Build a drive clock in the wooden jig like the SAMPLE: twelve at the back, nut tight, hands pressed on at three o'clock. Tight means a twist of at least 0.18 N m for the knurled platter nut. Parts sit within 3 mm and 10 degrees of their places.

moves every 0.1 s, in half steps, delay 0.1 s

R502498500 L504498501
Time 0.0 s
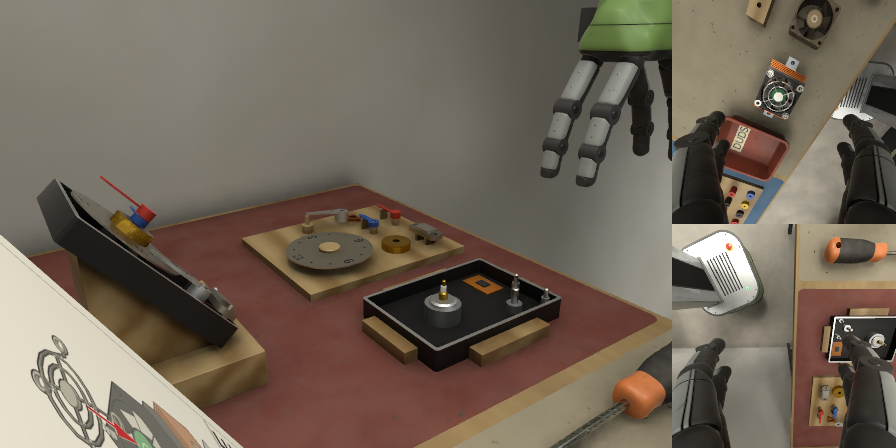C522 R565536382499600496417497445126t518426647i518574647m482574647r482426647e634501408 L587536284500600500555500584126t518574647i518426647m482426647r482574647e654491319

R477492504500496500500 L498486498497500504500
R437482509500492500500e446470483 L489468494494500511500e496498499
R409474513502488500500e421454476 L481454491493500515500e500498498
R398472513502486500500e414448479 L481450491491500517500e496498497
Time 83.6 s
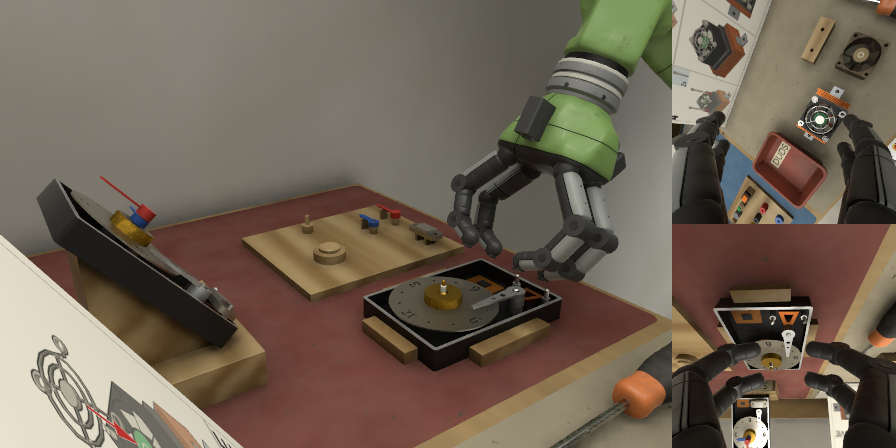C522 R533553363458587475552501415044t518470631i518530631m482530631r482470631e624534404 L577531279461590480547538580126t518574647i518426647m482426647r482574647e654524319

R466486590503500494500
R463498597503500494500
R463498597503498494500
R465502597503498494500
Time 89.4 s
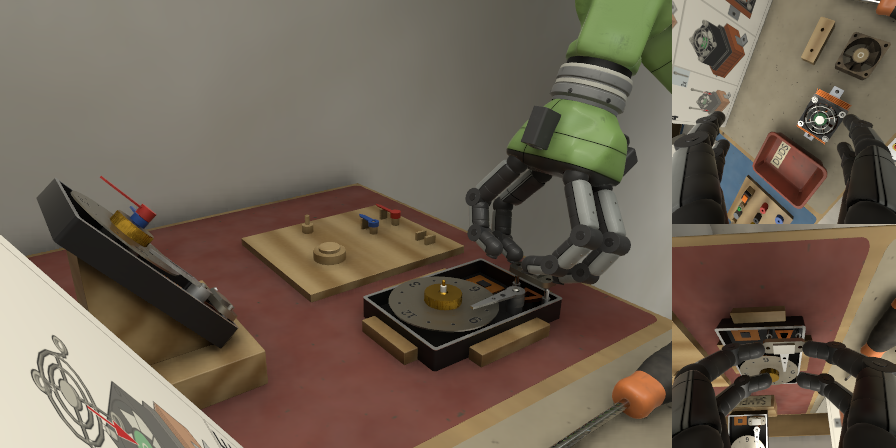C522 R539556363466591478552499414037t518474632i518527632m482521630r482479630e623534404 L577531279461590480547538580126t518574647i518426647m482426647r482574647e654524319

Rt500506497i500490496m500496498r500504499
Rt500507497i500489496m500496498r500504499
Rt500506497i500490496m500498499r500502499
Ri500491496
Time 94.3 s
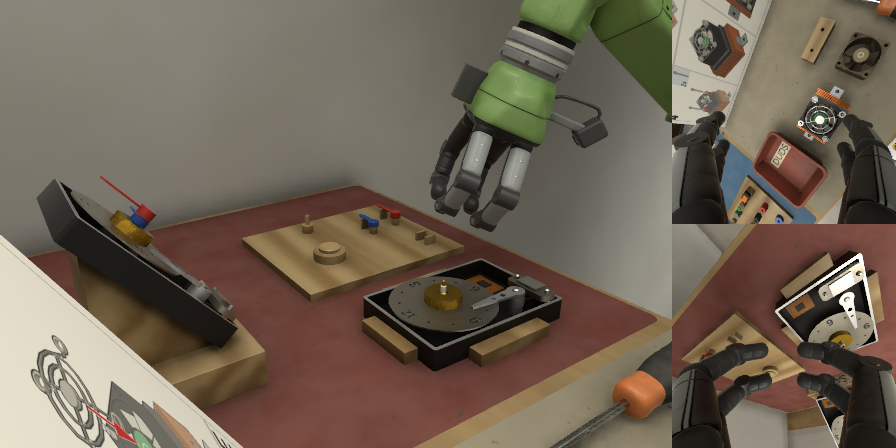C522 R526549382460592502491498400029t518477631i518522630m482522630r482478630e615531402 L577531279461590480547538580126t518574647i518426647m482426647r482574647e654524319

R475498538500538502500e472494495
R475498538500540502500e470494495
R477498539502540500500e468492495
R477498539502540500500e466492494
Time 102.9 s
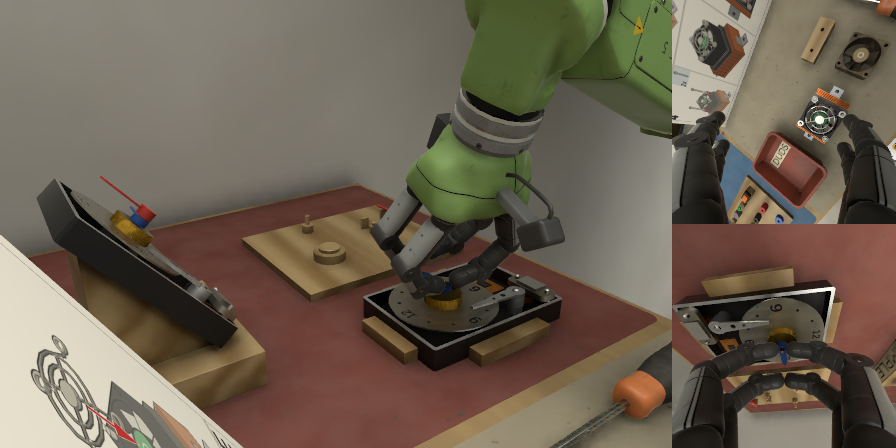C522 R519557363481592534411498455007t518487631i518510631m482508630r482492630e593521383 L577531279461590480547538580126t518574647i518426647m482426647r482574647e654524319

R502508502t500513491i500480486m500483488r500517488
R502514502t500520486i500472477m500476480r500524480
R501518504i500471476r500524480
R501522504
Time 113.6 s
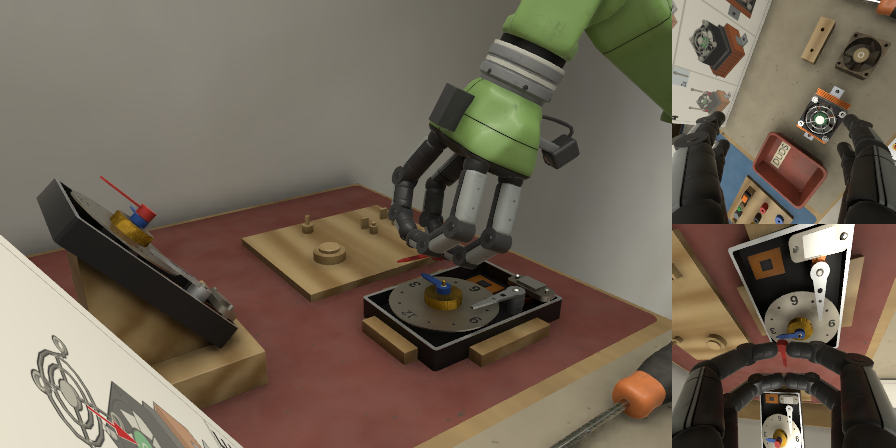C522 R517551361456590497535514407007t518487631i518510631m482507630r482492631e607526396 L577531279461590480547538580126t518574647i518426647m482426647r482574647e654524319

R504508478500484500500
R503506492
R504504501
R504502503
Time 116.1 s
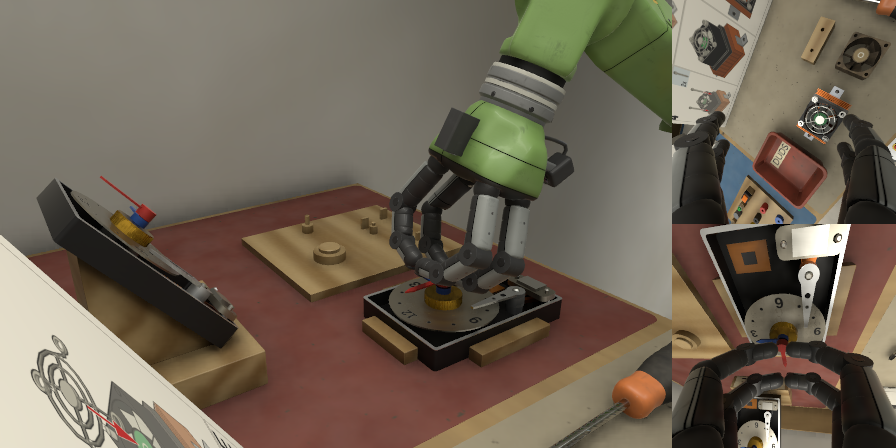C522 R518554357459591490545510411007t518487631i518510631m482508630r482491631e607527396 L577531279461590480547538580126t518574647i518426647m482426647r482574647e654524319

Rt500501500i500499500
Rt500499500i500501500m500501500r500499500
Rt500498500i500502500m500502500r500498500
Rt500497500i500503500m500503500r500497500
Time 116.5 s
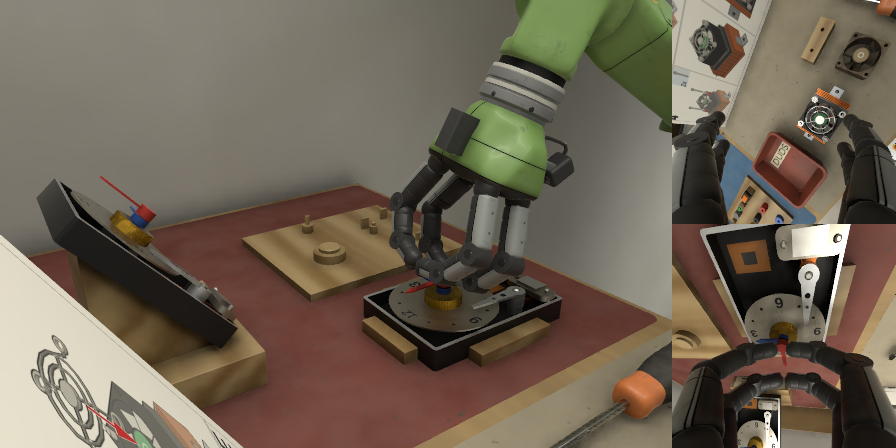C522 R518554357459590490545510411008t518486631i518510631m482508630r482491631e607527396 L577531279461590480547538580126t518574647i518426647m482426647r482574647e654524319

Rt500493499i500508499m500509500r500491500
Rt500495499i500508499m500509500
Rt500498499
Ri500503500r500497500
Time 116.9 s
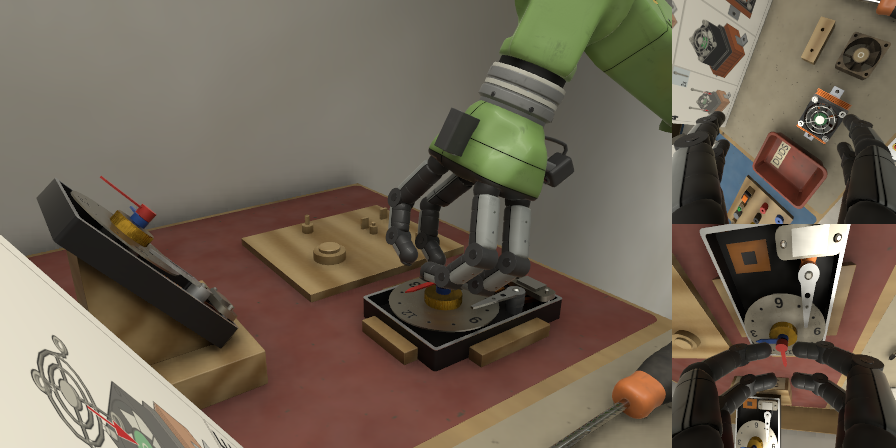C522 R518554357459591490545510411021t518480631i518517631m482516630r482483631e607527396 L577531279461590480547538580126t518574647i518426647m482426647r482574647e654524319

hold
Rm500501500
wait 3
R502498500498498498500
R502500502493494495500
R502500502489492494500
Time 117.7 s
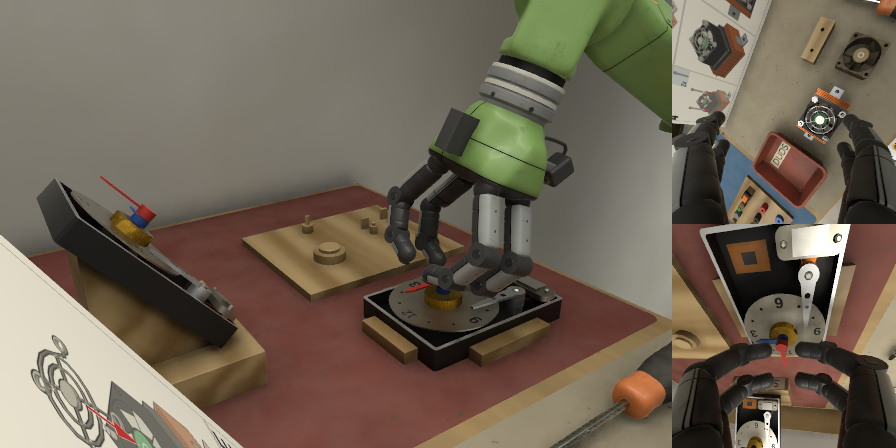C522 R518555357459591489545510411022t518481630i518519631m482519630r482481631e607527396 L577531279461590480547538580126t518574647i518426647m482426647r482574647e654524319

R500500502487492494500
R500500502491494494500
R502498500
R504498499498498500500
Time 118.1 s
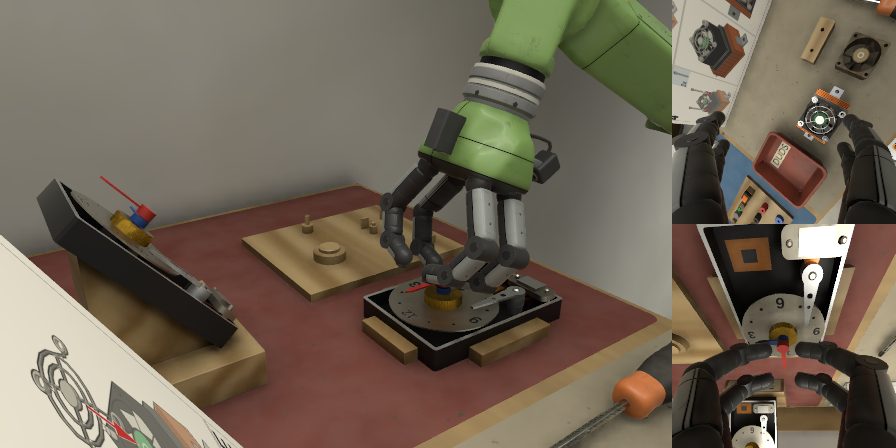C522 R517555357464591480550501413022t518481630i518519631m482519630r482481631e606527397 L577531279461590480547538580126t518574647i518426647m482426647r482574647e654524319

hold
R502498500
hold
Rt500505500i500495500m500495500r500505500
R504498501500498500500
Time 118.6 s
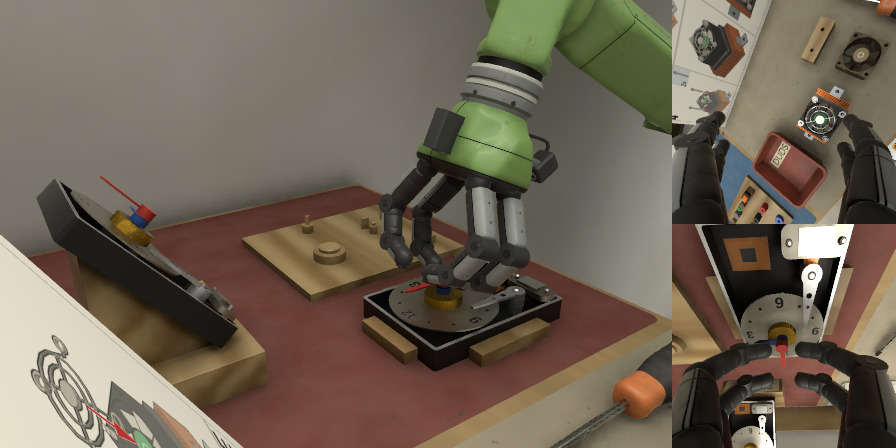C522 R517555357465591479551500414022t518481630i518519631m482519630r482481631e606527397 L577531279461590480547538580126t518574647i518426647m482426647r482574647e654524319

R504498501500496500500i500495500r500505500
Rt500503500i500495500m500495500r500505500
Ri500495500m500495500r500504500
Rt500503500
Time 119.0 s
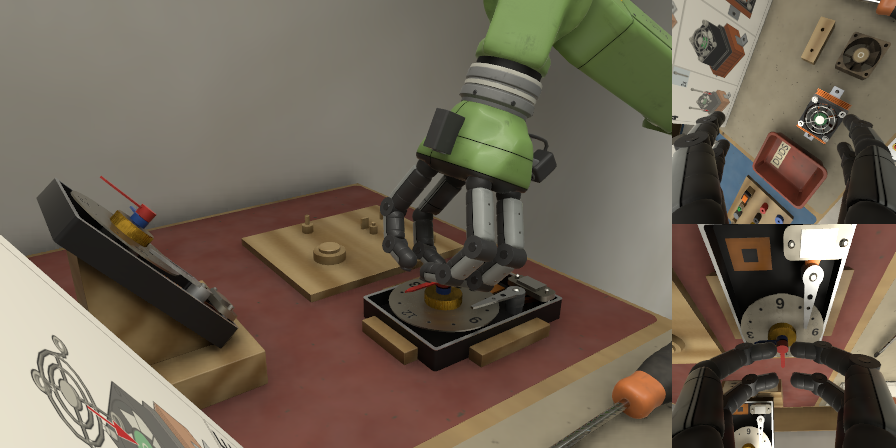C522 R518555357465591479552500415011t518486630i518514631m482514630r482487631e606527397 L577531279461590480547538580126t518574647i518426647m482426647r482574647e654524319

Rt500499499i500499499m500499499r500502499
R502498500t500501498i500496497m500497497r500504497
Rm500498498
Rt500504499i500495498m500496499r500505498
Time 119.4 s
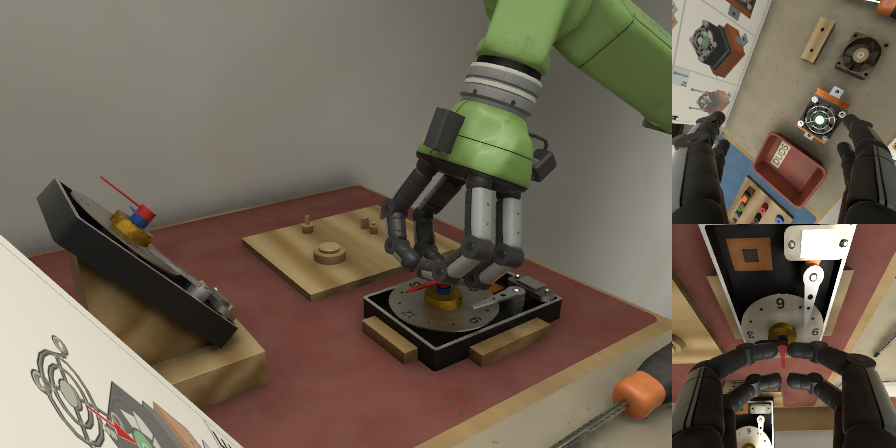C522 R518555357465591479552500415008t518487630i518511630m482510629r482490630e606527397 L577531279461590480547538580126t518574647i518426647m482426647r482574647e654524319

Ri500494498m500496499
hold
Rt500504498i500493497r500503499
hold
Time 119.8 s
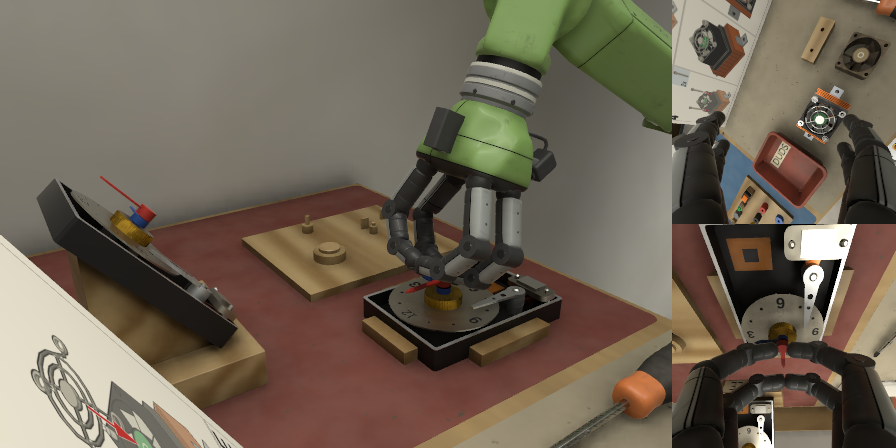C522 R518555357465591479552500415007t518487630i518511630m482507628r482494628e606527397 L577531279461590480547538580126t518574647i518426647m482426647r482574647e654524319

hold
R500504500t500507497i500489494m500494497r500506497
R500508500t500508496i500488493m500493496r500507496
R500514500t500509496i500486493m500491496r500508496
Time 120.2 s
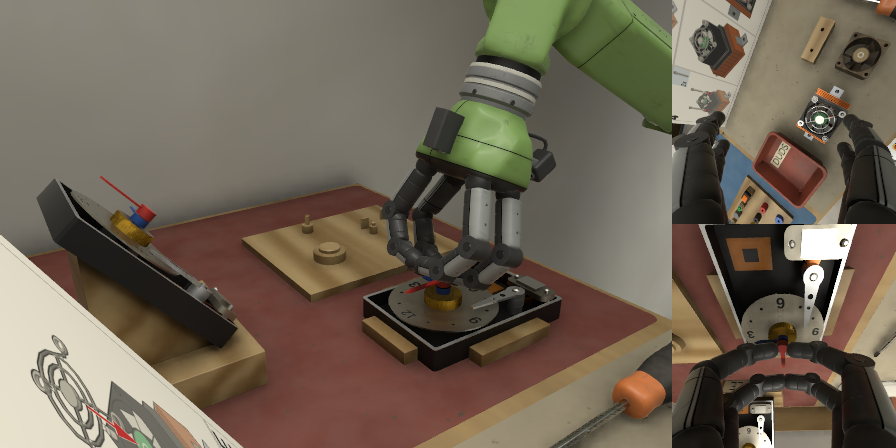C522 R517555357465591479552500415007t518487630i518511630m482507628r482494628e606527397 L577531279461590480547538580126t518574647i518426647m482426647r482574647e654524319

R498520498t500509495i500486492m500491495r500509495
R498522498t500510495i500485491m500490494
R498526498i500484491r500510493
Ri500483491m500489493r500511493
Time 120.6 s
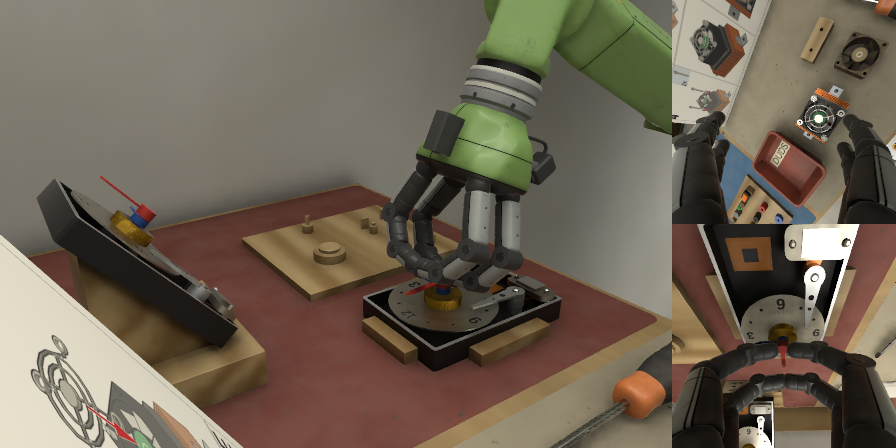C522 R517556357465591479552500415008t518488629i518511629m482506629r482494628e605527397 L578530279461590480547538579126t518574647i518426647m482426647r482574647e654523319

Rt500511495m500488492r500512492
R500514500
R502506500t500512495i500481490m500487492r500513492
R502500500
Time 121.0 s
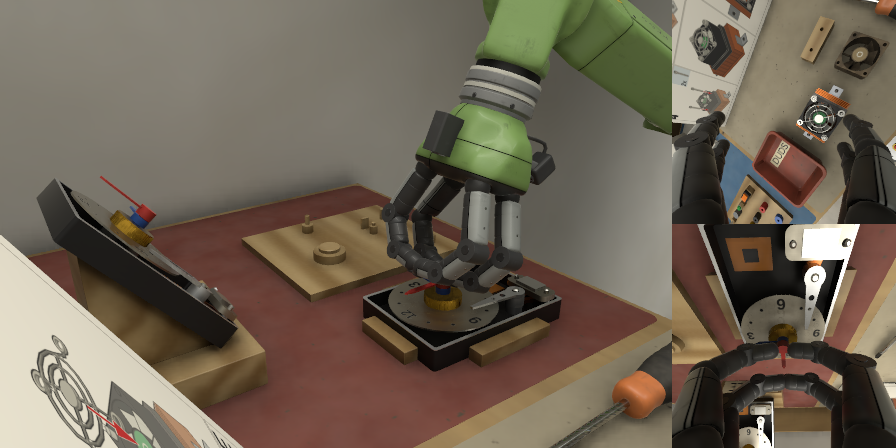C522 R517556357465591479552500415008t518488629i518511630m482506628r482495628e605527397 L577531279461590480547538580126t518574647i518426647m482426647r482574647e654523319

R502496500t500513493i500480488m500486491r500514491
R502496500t500514492i500479487m500485490
R502496500t500514491i500478485m500484489r500515489
hold
Rt500515490i500477484m500483489r500516489
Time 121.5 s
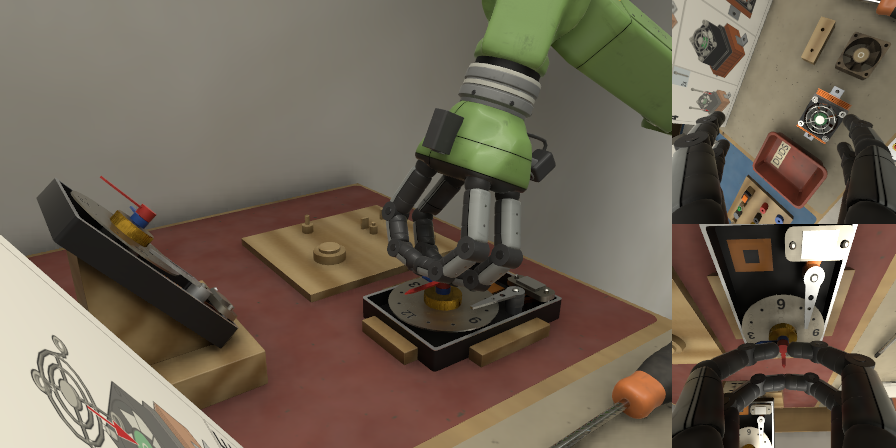C522 R517555357466591479552500415007t518488631i518511631m482506628r482495628e605527397 L577531279461590479547538580126t518574647i518426647m482426647r482574647e654524319

Ri500476483m500483488r500517488
Rt500516489i500475482m500482487r500518487
hold
Rt500517488i500474481m500481486r500519486
Rt500513491i500479486m500485490r500515490
Rt500505497i500492496m500494497r500506497
R502498500t500499500i500501500m500500501r500499500
Rt500498500m500501500
R502500500t500498500i500503500m500502500r500498500
Rt500497500i500503500m500502499r500498499
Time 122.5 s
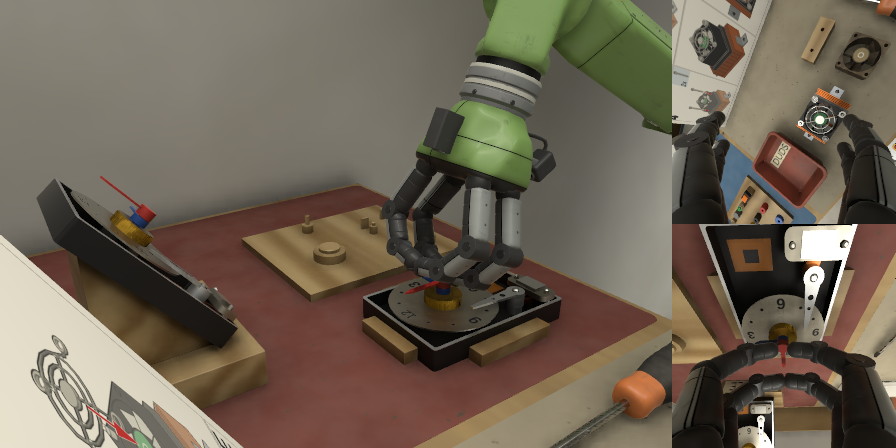C522 R517555357465591479552500415009t518487631i518511631m482507629r482493629e606527397 L577531279461590480547538580126t518574647i518426647m482426647r482574647e654524319

Rt500495500i500506500m500507500r500493500
Rt500490501i500510500m500513501r500487501
Rt500487500i500514500m500518502r500482502
Rt500487500i500514500m500517502r500482502
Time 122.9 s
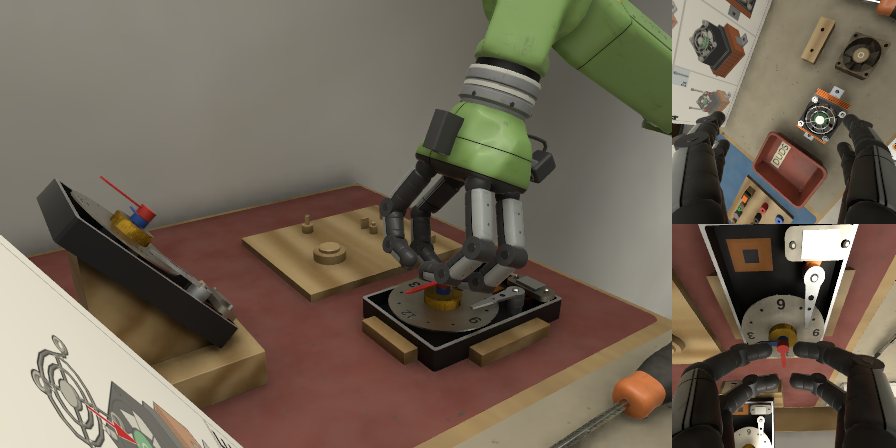C522 R517555357465591479552500415024t518479631i518519631m482516630r482485629e606527397 L577531279461590480547538580126t518574647i518426647m482426647r482574647e654524319

Rt500492499
Rm500506500
Ri500502499
hold
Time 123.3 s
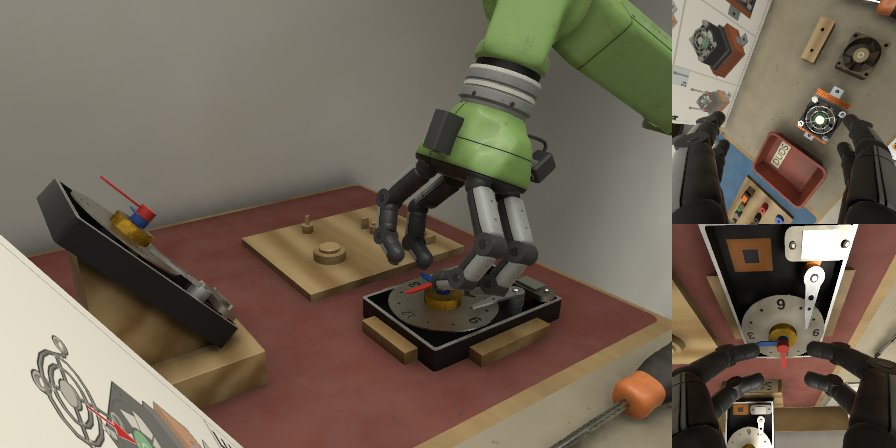C522 R517555357465591479552500415046t518469630i518531631m482530631r482470631e606527397 L577531279461590480547538580126t518574647i518426647m482426647r482574647e654524319

Rm500501500
hold
R502496500
R502490500
R504476501
R506442501
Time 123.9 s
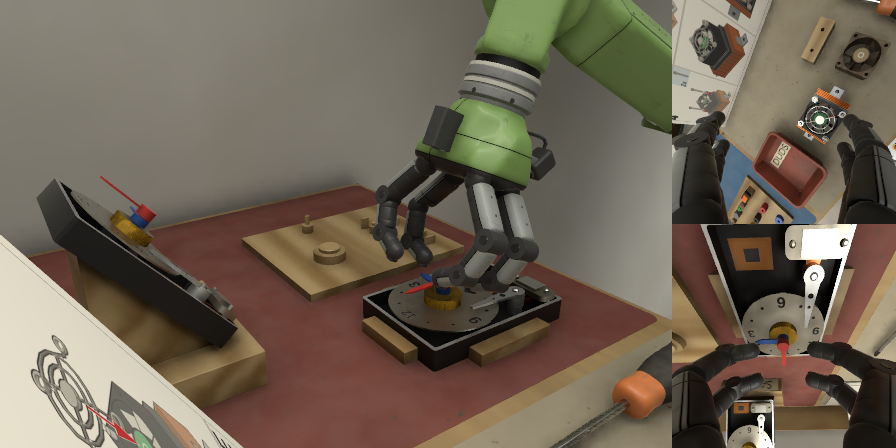C522 R517554357465591479552500415047t518469630i518531630m482531631r482469631e605527397 L577531279461590480547538580126t518574647i518426647m482426647r482574647e654524319

R510408502
R521390508
R534394514e498446498 Le500502500
R534416514
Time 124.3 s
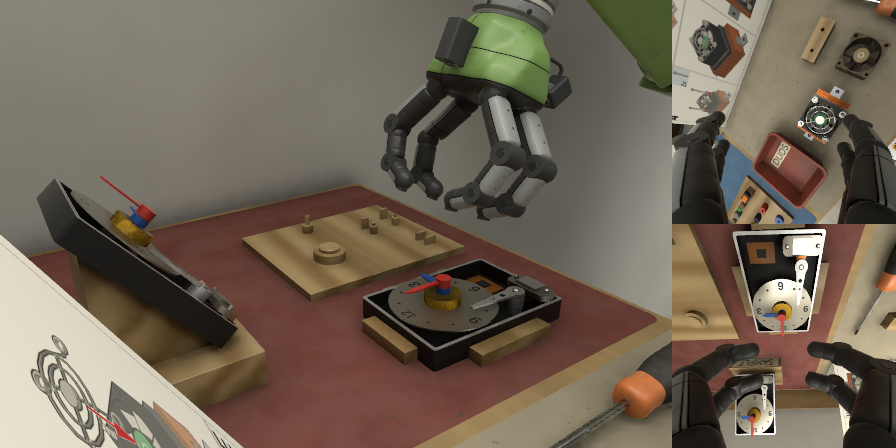C522 R520536358465591478552500415047t518469630i518531630m482531631r482469631e603521396 L577531279461590480547538580126t518574647i518426647m482426647r482574647e654524319

R527444511
R515472507
hold
hold
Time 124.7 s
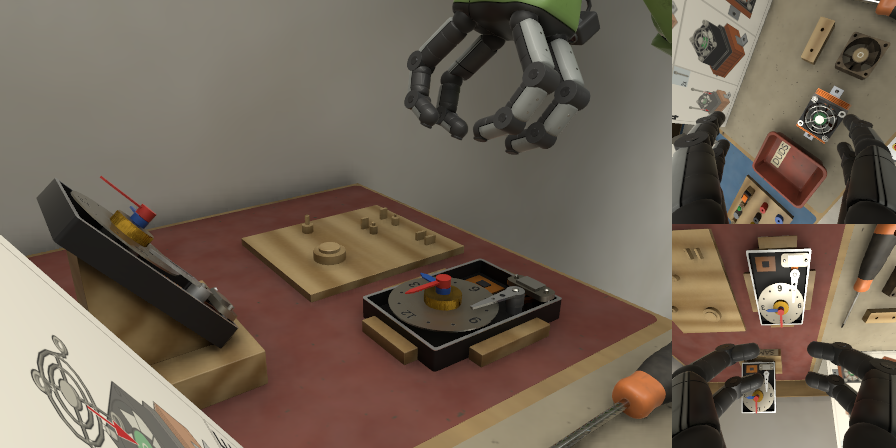C522 R524526360465591479552500415047t518469630i518531630m482531631r482469631e604514397 L577531279461590480547538580126t518574647i518426647m482426647r482574647e654524319

hold
hold
hold
hold
hold
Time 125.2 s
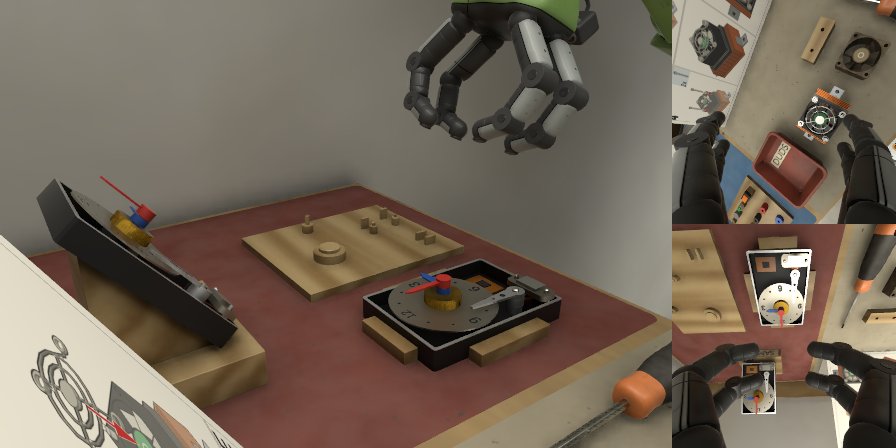C522 R524526360465591479552500415047t518469630i518531630m482531631r482469631e604514397 L577531279461590480547538580126t518574647i518426647m482426647r482574647e654524319

hold
hold
hold
hold
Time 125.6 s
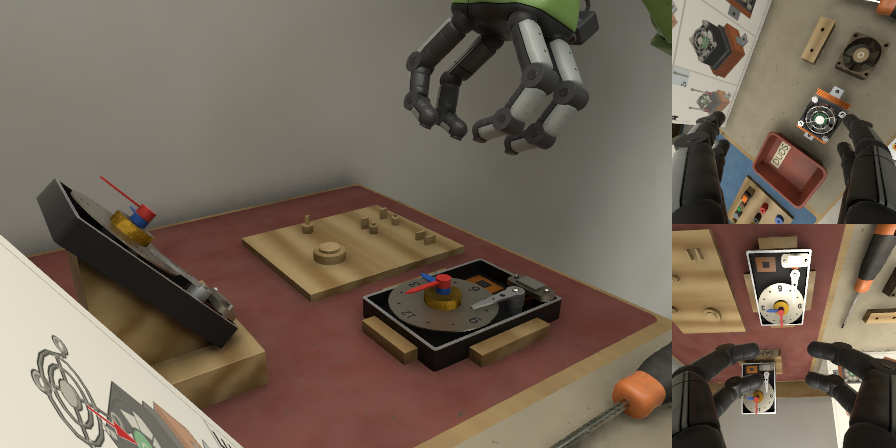C522 R524526360465591479552500415047t518469630i518531630m482531631r482469631e604514397 L577531279461590480547538580126t518574647i518426647m482426647r482574647e654524319

hold
hold
hold
hold
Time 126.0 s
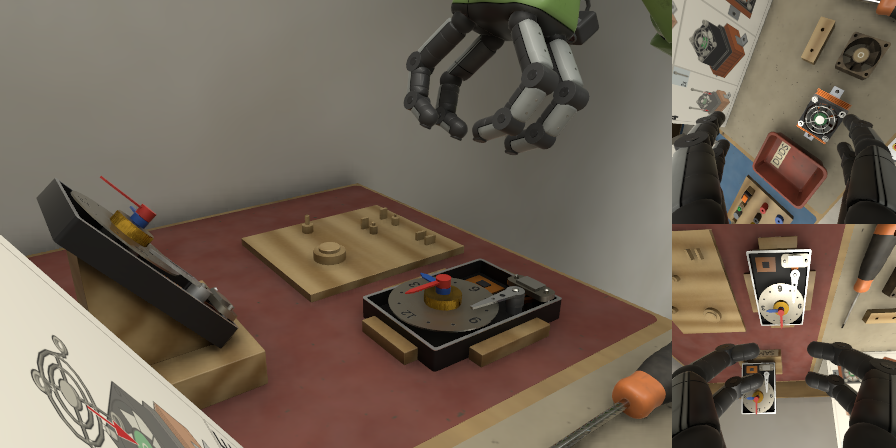C522 R524526360465591479552500415047t518469630i518531630m482531631r482469631e604514397 L577531279461590480547538580126t518574647i518426647m482426647r482574647e654524319

done
